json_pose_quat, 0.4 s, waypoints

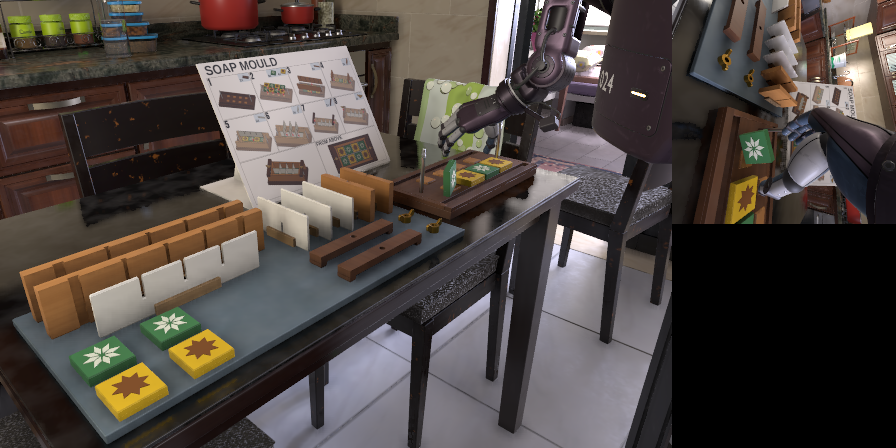R 149 -491 879, 8 -52 -85, 99 13 1, 67, tips 13 0 104, 17 79 105, 3 79 105, -10 79 102, -23 80 90. Base. Camera 349 471 1166, 4 -91 -42, -100 -4 -1
{"arm": {"position": [0.149, -0.491, 0.879], "rotation": [0.210, 0.633, 0.723, -0.178], "gripper": 0.067, "thumb": [0.013, 0.000, 0.104], "index": [0.017, 0.079, 0.105], "middle": [0.003, 0.079, 0.105], "ring": [-0.010, 0.079, 0.102], "little": [-0.023, 0.080, 0.090]}, "base": [0.000, 0.000, 0.000]}

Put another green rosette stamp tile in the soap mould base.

{"arm": {"position": [0.145, -0.481, 0.866], "rotation": [0.354, 0.450, 0.796, -0.197], "index": [0.018, 0.079, 0.105], "middle": [0.003, 0.079, 0.106], "ring": [-0.010, 0.078, 0.102], "little": [-0.023, 0.081, 0.090]}}
